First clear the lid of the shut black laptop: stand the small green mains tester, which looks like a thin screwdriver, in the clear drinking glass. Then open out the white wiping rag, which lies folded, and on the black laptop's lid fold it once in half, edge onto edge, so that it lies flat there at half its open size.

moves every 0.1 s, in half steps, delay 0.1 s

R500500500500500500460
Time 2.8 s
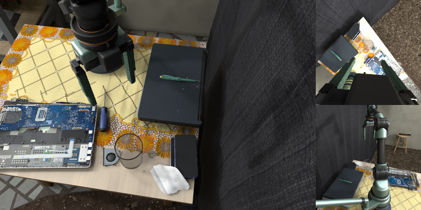C558 R475614329500600499418500442080

R503506508500508500460
R509518518500522500460
R517534535500542500470
R522546551500560500500
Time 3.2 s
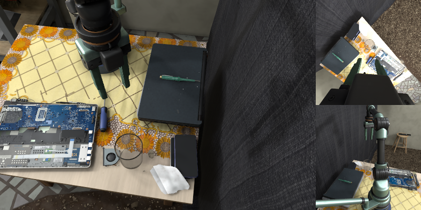C558 R476617332500600499413500451040

R528554562500572500500
R530558565499576498500
R530560565499576498500
R529560566500576500500
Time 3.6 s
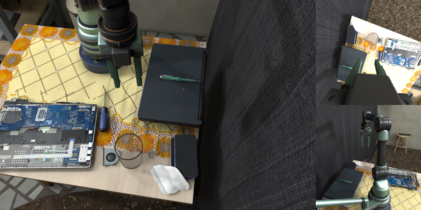C558 R482628344501600498400501500038

R530562568502576499500
R530562568502576499500
R530562568499576498500
R531562570500576497500
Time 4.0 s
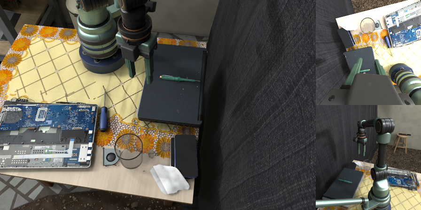C558 R489643360501600498418502557038

R532564571502576499500
R533566573502576499500
R535568574500576497500
R533568576500578497500
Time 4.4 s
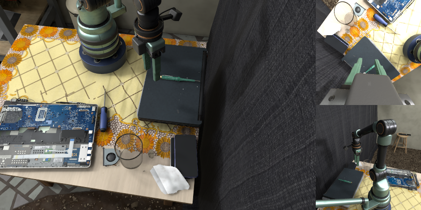C558 R495655373502600498453502588038

R533566573502574499500
R531562570502570499500
R527552558500558497500
R519536541500540497500
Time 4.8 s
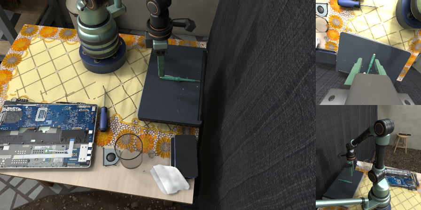C558 R502670389503600498506502600038

R510520523500522500500
R505508509500510500500
hold
hold
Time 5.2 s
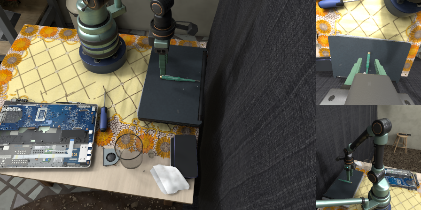C558 R503672392503600498516502599038

hold
R504518502500502500500
R507540502500504500500
R508552504500506500500
R508552504500508500500
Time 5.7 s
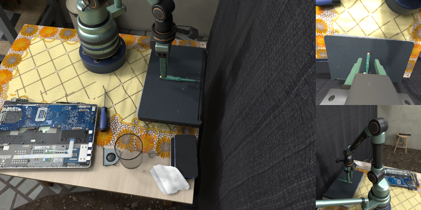C558 R504678392503600498518501598038

R507542502
R503530500
R500514500
hold
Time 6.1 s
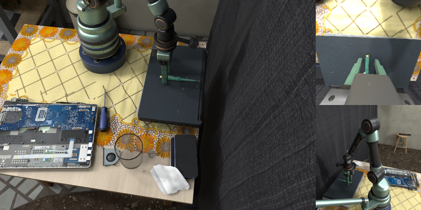C558 R505686393503600498521501598038

hold
hold
R502502499
R502504499
R500504500
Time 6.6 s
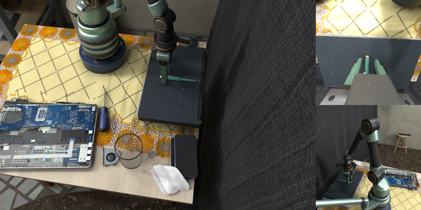C558 R505686392503600498521501598038

hold
hold
R500504500
hold
R500506500
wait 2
R500502500
R500500500500500500462
R500498500
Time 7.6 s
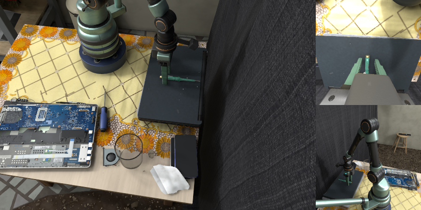C558 R505686392503600498521501598038

hold
hold
R500500500
hold
R500496500
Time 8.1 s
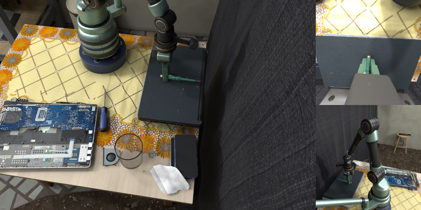C558 R505686393503600498521501598012

R500480500
R500458500
R500430493498496497500
R497412482496488495500
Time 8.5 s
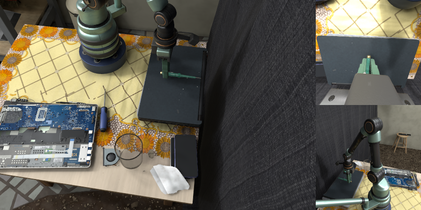C558 R505678392504600498520502598012

R488414459490474490500
R483426435482460486500
R476444417472448486500
R474456407464442490500
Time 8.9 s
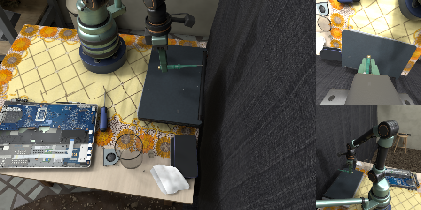C558 R503662381514598487495514599012

R471462404461440495500
R470466405457442500500
R468470406454444505500
R468476409453446511500
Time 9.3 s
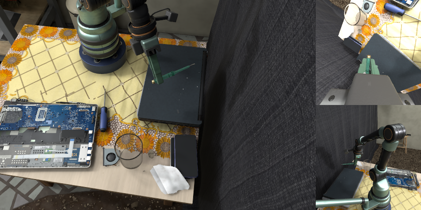C558 R498655364524592470461538584012

R468480413452448517500
R468482416450450521500
R469486418450452523500
R470488419451456528500
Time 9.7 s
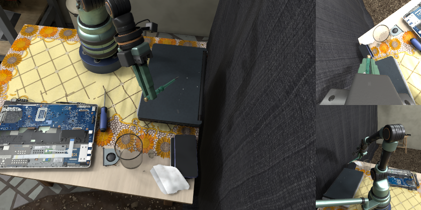C558 R492651345528579446427554542012

R470490422450458533500
R470492425450460536500
R471496426452464539500
R471496429452466542500
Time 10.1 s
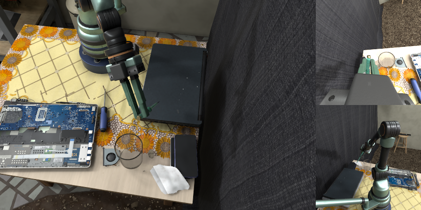C558 R487649331528566431410544506012

R472496431454468545500
R473496435456472544500
R478496446464480538500
R483498462474486528500
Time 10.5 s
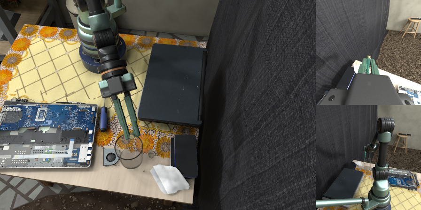C558 R482648316526549417404508475012

R491498482487494515500
hold
R499500498
hold
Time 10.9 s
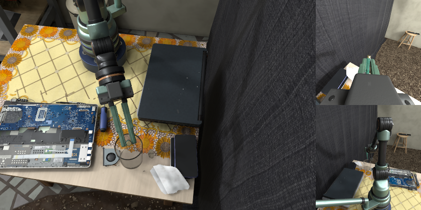C558 R480648314525545414404500472012

R500502500
R501516504
R499532508
R499550511
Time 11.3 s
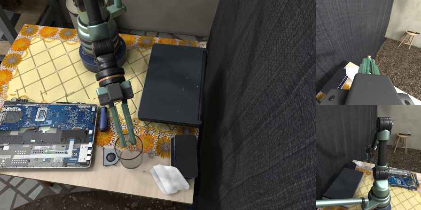C558 R480651314525545414404500472012

R497562512
R495568514
R495564514
R496554511
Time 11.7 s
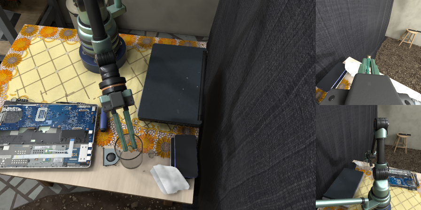C558 R480665317525545414404500472012

R498542507
R500530503
R501524502500500500518
R501514502
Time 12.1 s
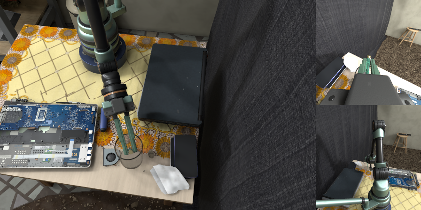C558 R479672317525545414404500472012

hold
hold
hold
hold
R498486504510500503500
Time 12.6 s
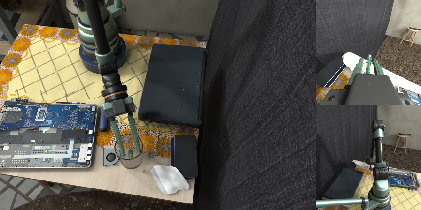C558 R479673318525545414404500472030

R497470510520500507500
R498458514530500510500
R503454518537498512500
R526464508541492514500
